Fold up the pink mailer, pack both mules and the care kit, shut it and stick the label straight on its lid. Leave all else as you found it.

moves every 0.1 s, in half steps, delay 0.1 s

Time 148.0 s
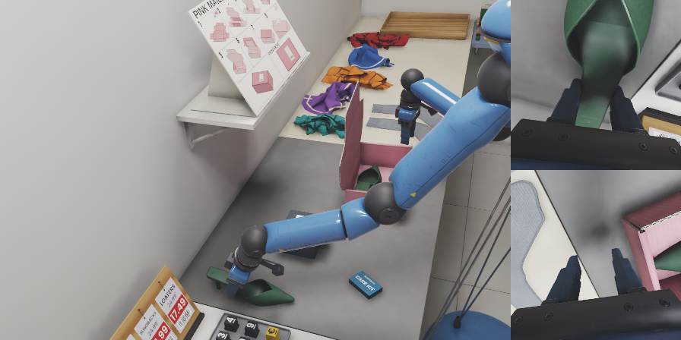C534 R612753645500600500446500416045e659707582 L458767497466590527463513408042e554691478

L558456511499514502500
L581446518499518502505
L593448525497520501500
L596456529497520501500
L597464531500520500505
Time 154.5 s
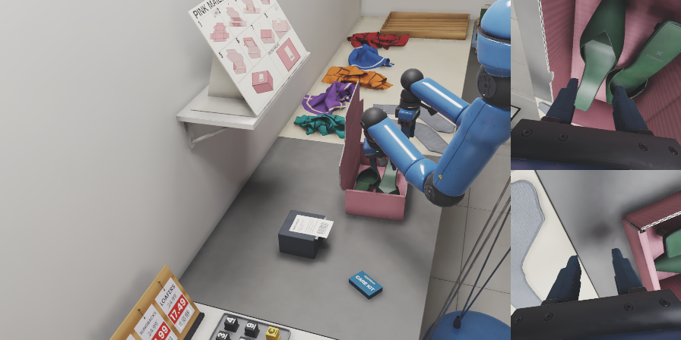C534 R612753645500600499446500416045e659707582 L579745590522594526404516523050e598705503

L467486400482478501500
L467494400482478501500
L469502401484478502500
L469508401486480503500
L467514400487478501500
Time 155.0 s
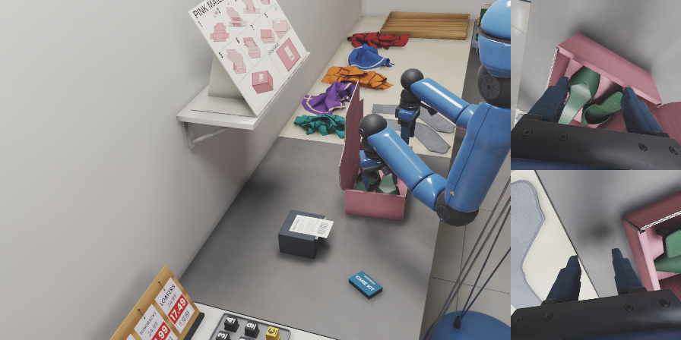C534 R612753645500600499446500416045e659707582 L571744563516597516401516501075e602708488

L467520402488478502500
L468524403490478504500
L468526403491478505500
L468526405491478505500
L468528405491478505500
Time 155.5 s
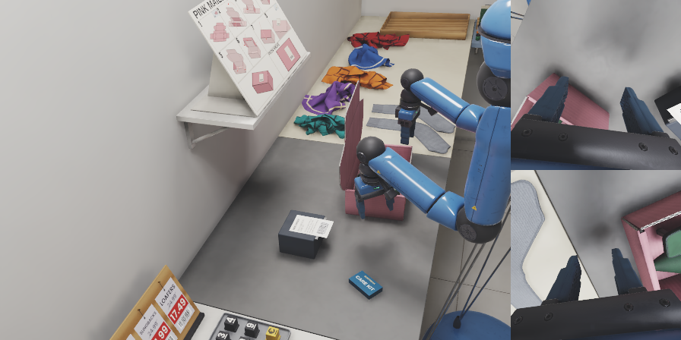C534 R612753645500600499446500416045e659707582 L563749539511599511403513481075e609709477

L470530405491478505500
L470532405491478507500
L470532405491478507500
L470532405491478505500
L470532404491478505500
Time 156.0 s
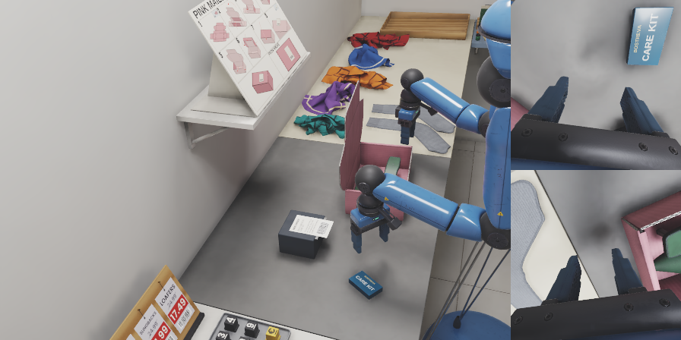C534 R612753645500600500446500416045e659707582 L554757513505600506408506460075e619709470

L471532408491478505500
L477526424491482505500
L483518446494488504500
L492510471497494503500
L497504490
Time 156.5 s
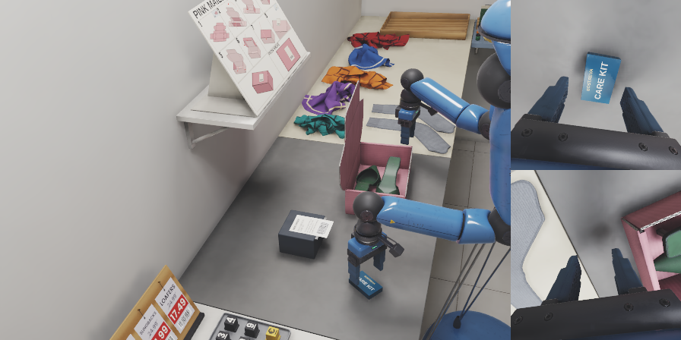C534 R612753645500600500446500416045e659707582 L548764494501600500416501446075e625708472

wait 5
L499500502
hold
hold
hold
L502522496500498500500
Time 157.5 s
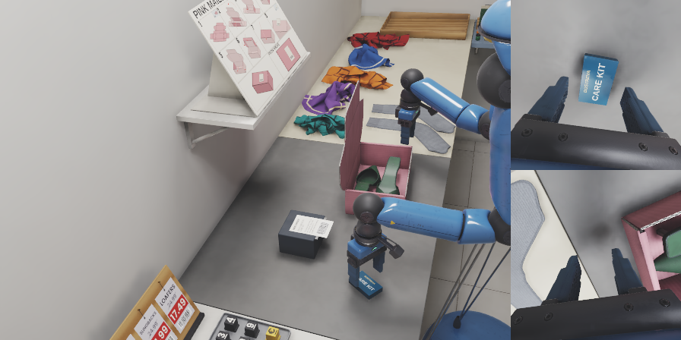C534 R612753645500600500446500416045e659707582 L548764493500600500416500446075e625708472

L503542493500498500497
L502540494
L501528498
L500514500
hold
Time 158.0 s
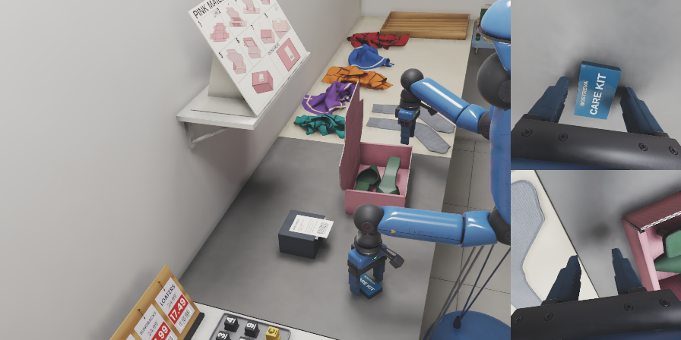C534 R612753645500600500446500416045e659707582 L548772492500600500416500445074e625708472

L500498500500500500497
hold
L500500500500500500497
L500500500
L500498500500500500497
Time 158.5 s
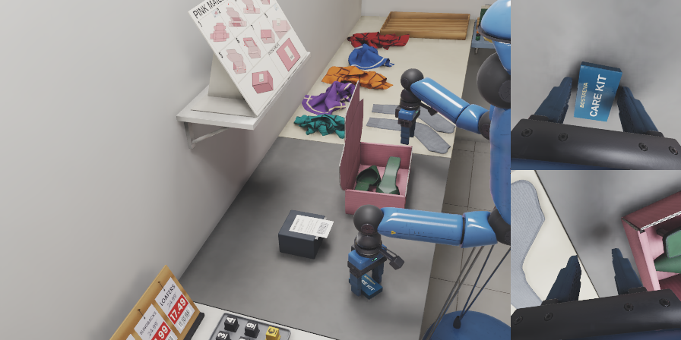C534 R612753645500600500446500416045e659707582 L548772492500600500416500445066e625708472

hold
L500500500500500500497
hold
L500500500500500500497
hold
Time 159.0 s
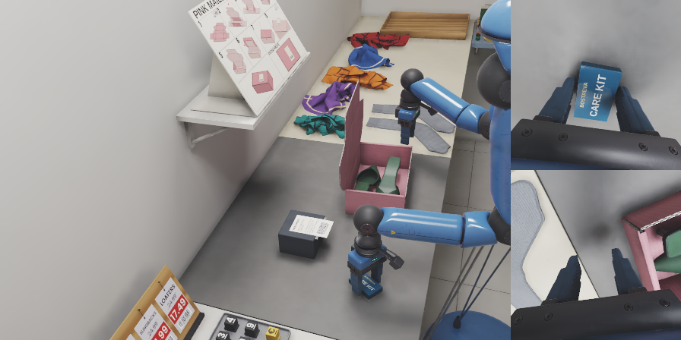C534 R612753645500600500446500416045e659707582 L548772493500600500416500445060e625708472

L500500500500500500497
hold
L500498500500500500497
hold
L501500498500500500497
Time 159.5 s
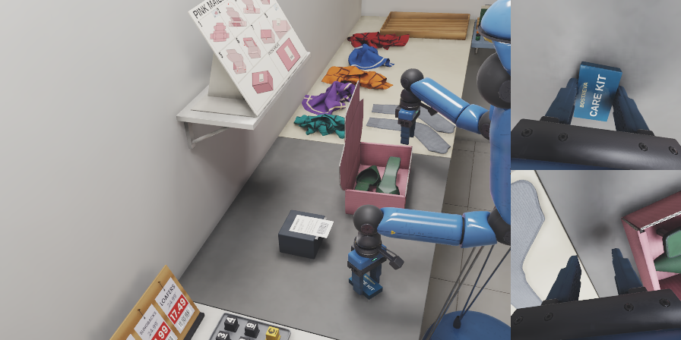C534 R612753645500600500446500416045e659707582 L548772493500600500416500445051e625708472

hold
hold
L500500500500500500497
L500498504
L505484519502498501500
L510470539501496503500
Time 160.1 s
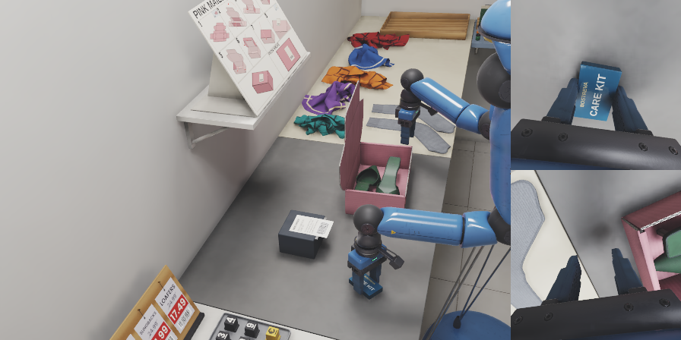C534 R612753645500600500446500416045e659707582 L548772493500600500416500445049e625708472

L517460563502496501500
L523452585504496502500
L524452594504496502500
L526454595504496500500
L528456596504496500500
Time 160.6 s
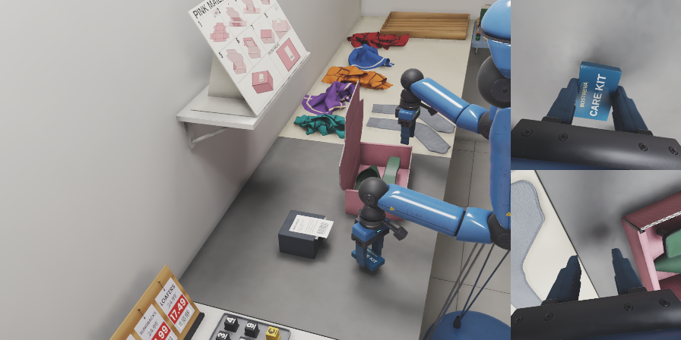C534 R612753645500600500446500416045e659707582 L553761511498600501419499442049e622708469

L528458596
L527458598503496499500
L528460600504496500500
L528464600
L528468600503498499500
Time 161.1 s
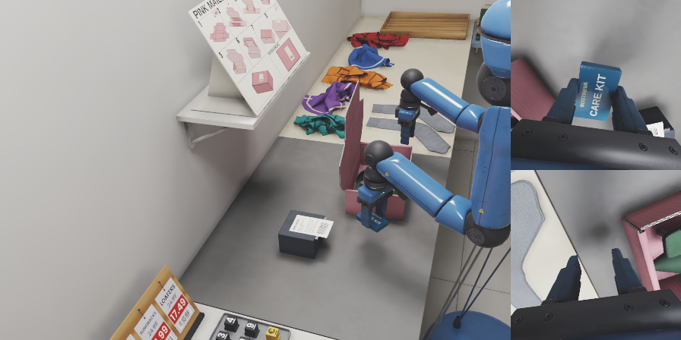C534 R612753645500600500446500416045e659707582 L562749540498600504421501439049e609709477

L529474603503496499500
L529480603503496499500
L529486603500496500500
L529490603
L527494602498496499500
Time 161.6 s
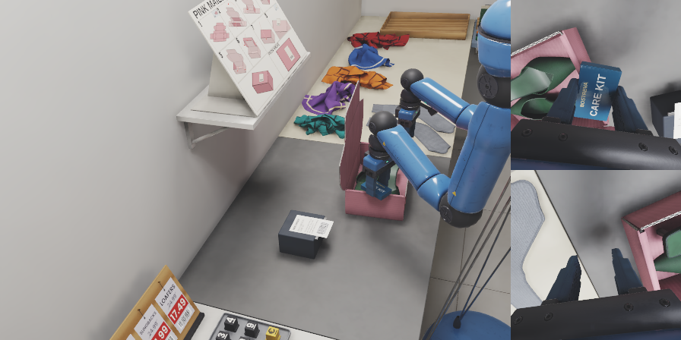C534 R612753645500600500446500416045e659707582 L569744565497600504423501437049e602708493

L527498604498496499500
L525500603497496497500
L521502597497498497500
L515500580497498497500
L509500558
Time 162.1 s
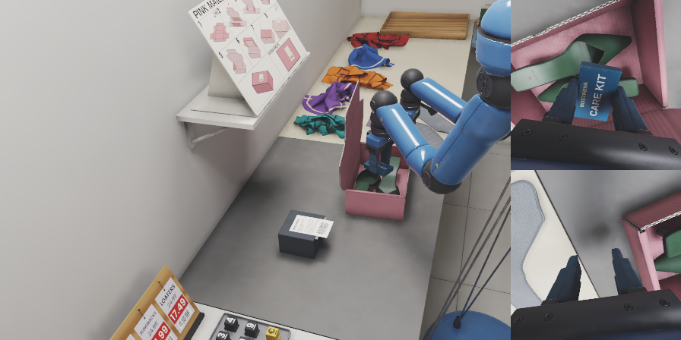C534 R612753645500600500446500416045e659707582 L576744593499600501425500434049e598699517

L502500527
hold
hold
hold
L500502500
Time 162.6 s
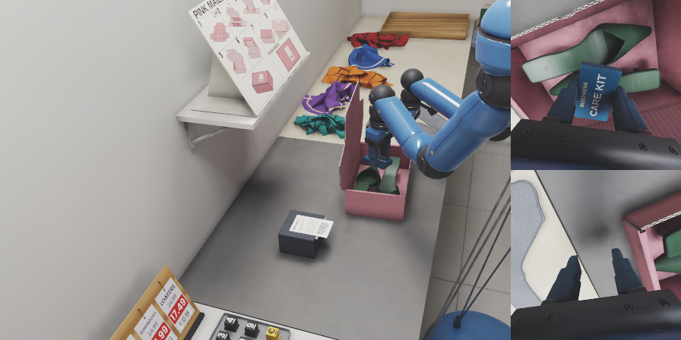C534 R612753645500600500446500416045e659707582 L577744601500600500425500434049e597695524

L501516503
L501536503
L502556501
L502568501
L502560501
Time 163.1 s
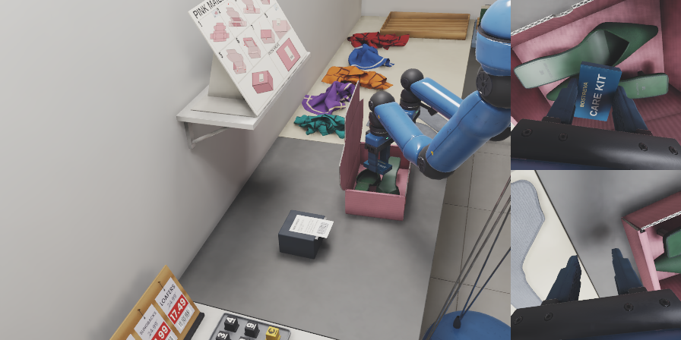C534 R612753645500600499446500416045e659707582 L578751601500600500425500434049e597695523

L500542500500500500511
L500522500
L500506500
hold
L501496498
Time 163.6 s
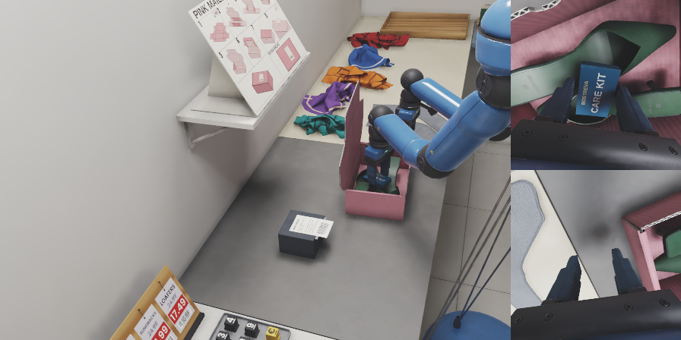C534 R612753645500600500446500416045e659707582 L578762601500600500425500434060e597695524

L501480498
L498460495
L493438484
L491424470
L484430450
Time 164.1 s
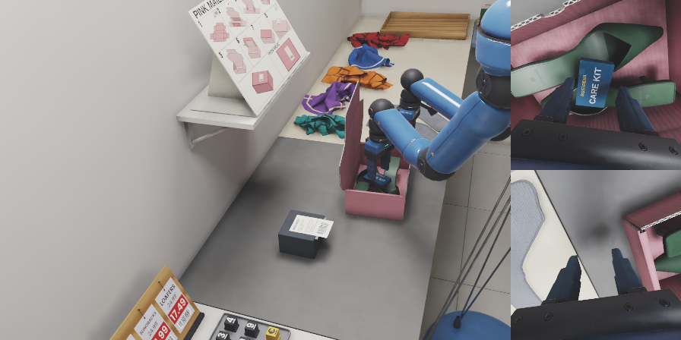C534 R612753645500600499446500416045e659707582 L577753600500600500425500434060e597696522

L479446440
L487472458
L495492485
hold
hold
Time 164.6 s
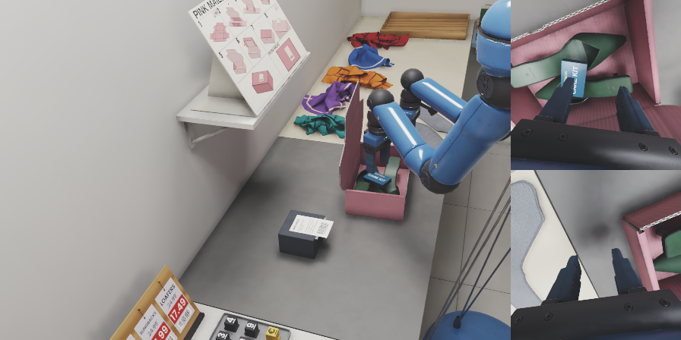C534 R612753645500600500446500416045e659707582 L574741589500600500425500434060e597700515

hold
hold
B499499501
B497494504
B494488509
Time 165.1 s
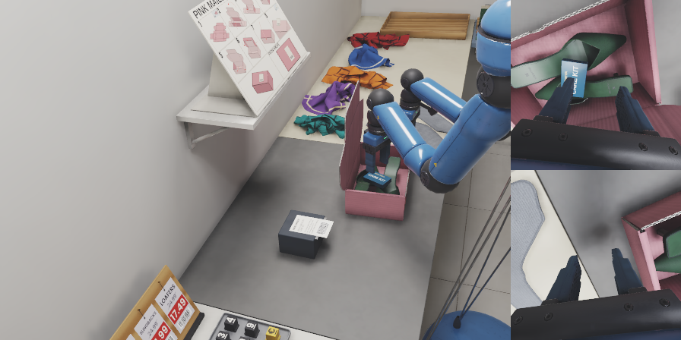C534 R612753645500600500446500416045e659707582 L574742589500600500425500434060e597700515

B491482514
B488476518
B486470521
B484466524
B482463527
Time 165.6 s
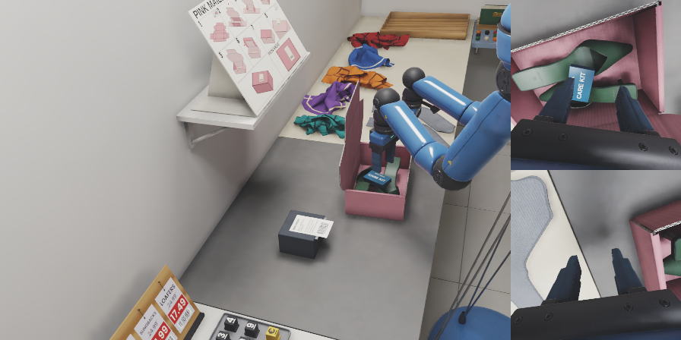C534 R615753648500600500451500413045e665707588 L580742590500600500429500430060e608700518

B481461530
B481459532
B480458532
B480458531
B480459530
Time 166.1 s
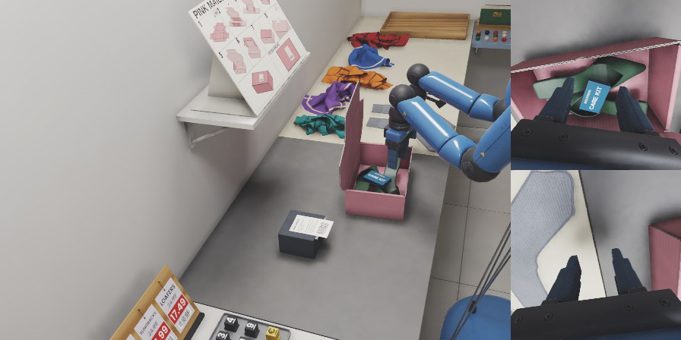C534 R620753655500600500462500408045e677707601 L592742594500600500438500422060e628700524

B481461529
B483464528
B485467525
B486472521
B488477517
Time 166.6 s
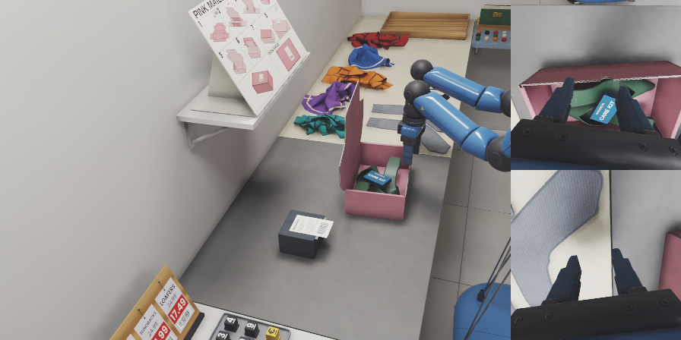C534 R625753662500600500472500404045e687707614 L603741598500600500446500416060e646700533

B491483514
B495488509
B497495504
hold
hold
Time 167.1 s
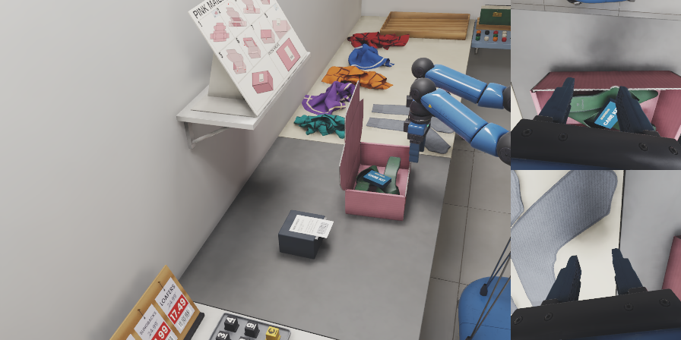C534 R627753666500600499476499403045e691707620 L608741601500600500450500413060e654700537

hold
hold
hold
R482490506495486507500 L474492474507512503485
R460478507492472514500 L445484445514526503500
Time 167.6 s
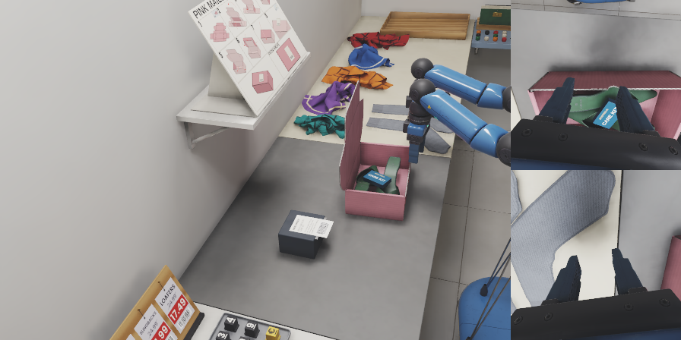C534 R626753665500600500476500403045e691707620 L607742600500600500450500413060e654700537

R452474506491468516500 L436482430517530505500
R453474504490468513500 L433482431517530505500
R454474507489468515500 L435482432517528505500
R455474510491470516500 L438480436517528505500
R458476509491470516500 L441480437515530506500
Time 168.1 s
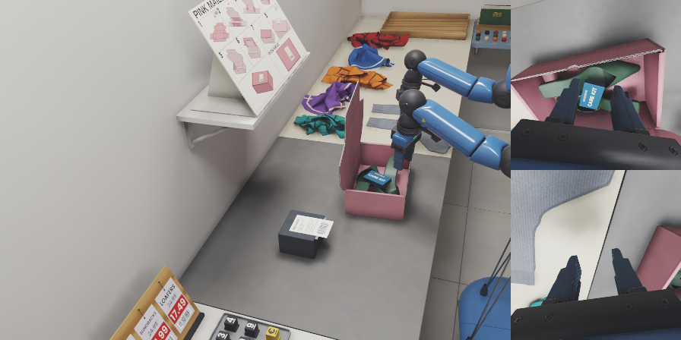C534 R613746667487598488509489401045e682703628 L589736581498598518427511432045e650703524

R458474507489468515500 L441480439515530506500
R458474507489468515500 L439480438517528507500
R456474506491468516500 L439482438517528507500
R456472506491468516500 L441482439517530507500
R459472505491470516500 L441482443517530507500
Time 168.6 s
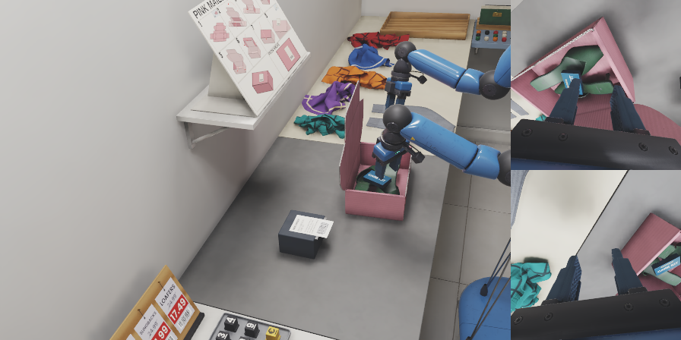C534 R601739669479594474540484410045e674698636 L572731564500594534411515457045e642701517

R461474506491470518500 L441484448517528507500
R461474506489470517500 L440484452517528507500
R462472504489468515500 L441484459517528507500
R462474502491468516500 L441486465517530507500
R465474501491470516500 L442488472517530507500
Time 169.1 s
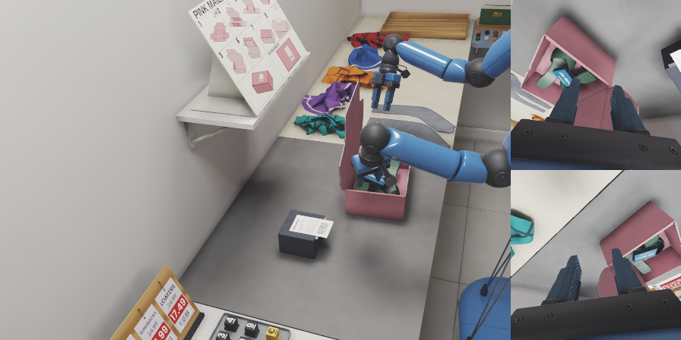C534 R591733670476588459565484426045e666691643 L558727552505588547402514483045e631696512

R467474502491470516500 L444488479517528507500
R468476500491468518500 L447488487517528507500
R470478499491470518500 L452490496517528507500
R474478496491470516500 L459490500516528509500
R476482495491470516500 L468492504514528508500
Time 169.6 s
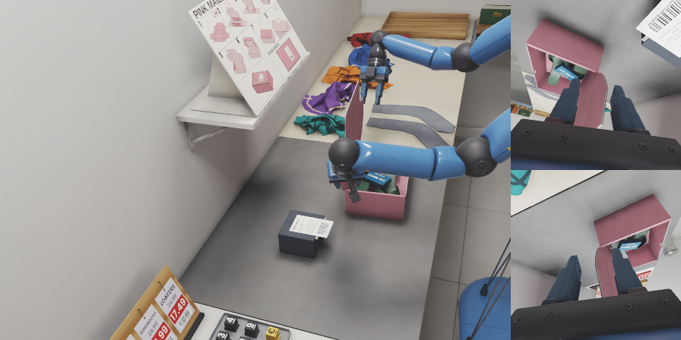C534 R582726670476580445586490450045e657680651 L542724547515580558401509513045e613683508

R483486493494476515500 L480494507513522505500
R492492494496484509500 L491496505509516504500
R497496497498492504500 L497498501506508502500
R501496498499496502500
hold
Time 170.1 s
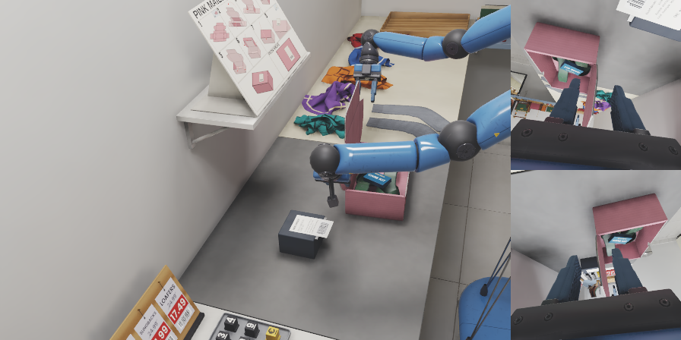C534 R578723669480574436595498468045e651670656 L537723548523574563405502532045e603671508

hold
R493502480500502500485 L505502519498502499485
R485502457500502500460 L509504541498502499460
R483504447500502500460 L514504551499500502460
R483504447500502500460 L518504551500500500460
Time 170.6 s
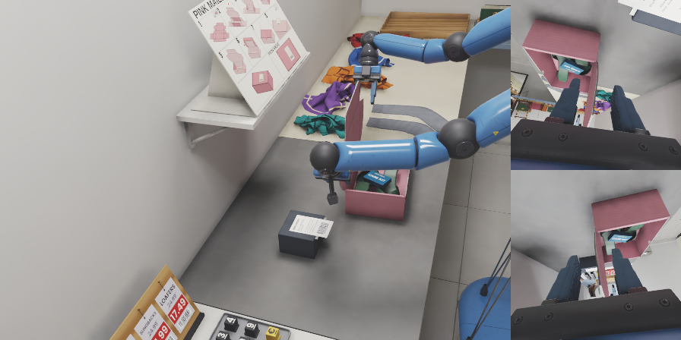C534 R576723664480574436595498468043e651673653 L538723552523574562405503533045e604671510

R487502458500500500472 L516502541500500500461
R492502473500502500500 L511502526500498500500
R504500484500516500500 L513502510499484502500
R511500483499528502500 L519502506501472503500
R517500479501534503500 L526502506501466503500
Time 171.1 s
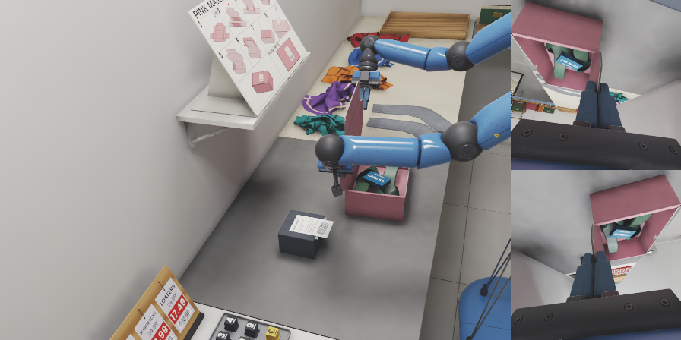C534 R574724656474575439591498459006e656684645 L542724560517575564403502524006e613682512

R518502477501536503500 L527502507502464501500
R515502478499536502500 L527502507502464501500
R513502479500536500500 L525502508502464501500
R513502479500536500500 L524504510502466501500
R512504481501536503500 L523504512502466501500
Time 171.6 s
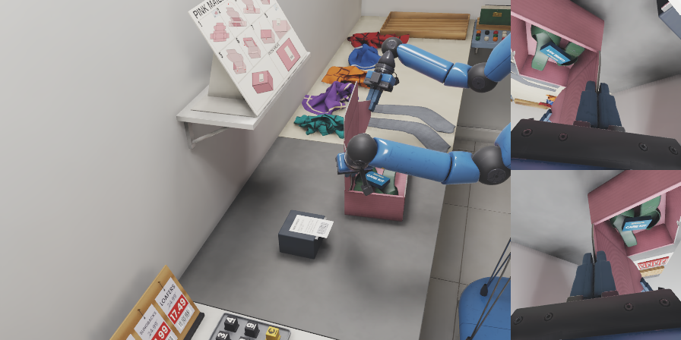C534 R579724652454575452572500430006e671698634 L548724560493575566401500489006e631697511

R512504481501534503500 L523504512502466501500
R510504480499536502500 L523504512502466501500
R508504480499536502500 L521504513502464501500
R508504480499536502500 L519506512502464501500
R506504479499536502500 L520506515502466501500
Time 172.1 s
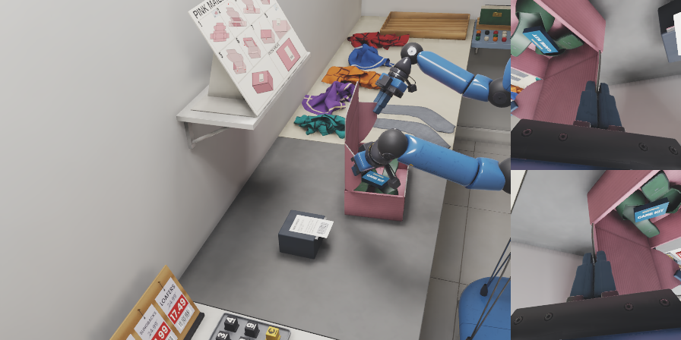C534 R582724648440574469547501412006e682704625 L553724561471574561409498459006e645703511

R506504481500536500500 L520506515503466499500
R504504480500536500500 L517506516503466499500
R501504481499536502500 L515506515503466499500
R501504481499536502500 L517506516500466500500
R499504480499536502500 L515506517502464501500
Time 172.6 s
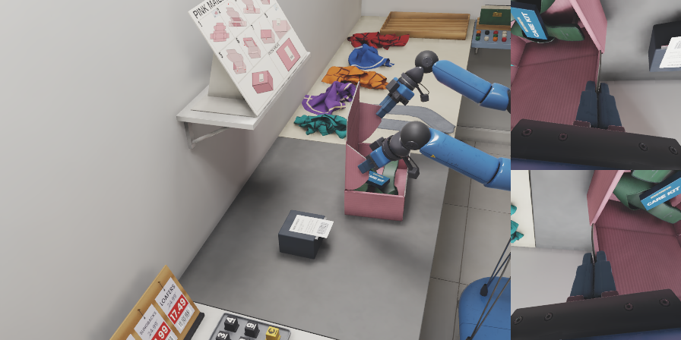C534 R585724642431572494511501401006e694708614 L558724564449572547430498428006e660707511

R499504480499536502500 L515506517504464502500
R501506481500536504500 L515506517504466502500
R502506479501536507500 L517508518505468504500
R504510480501534509500 L517512516506470507500
R508512481500530515500 L519514512508472512500
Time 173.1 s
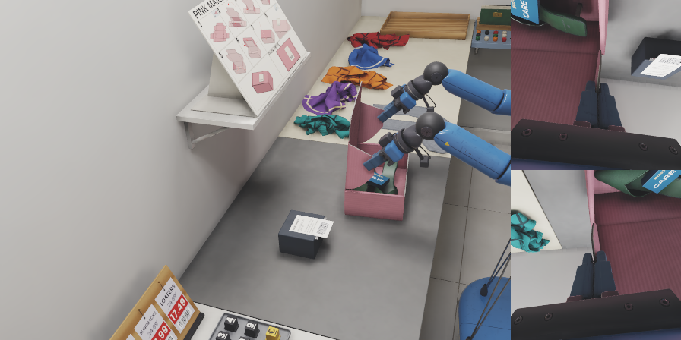C534 R585725637430570515480501402006e700709610 L562725568435569531456498410006e665708511

R509514482503526519500 L521518511511474515500
R513518484505520524500 L523522507511480520500
R516520487506516526500 L525526502512486524500
R519524491508508529500 L523530496511492526500
R520526493509502530500 L522532494510498528500
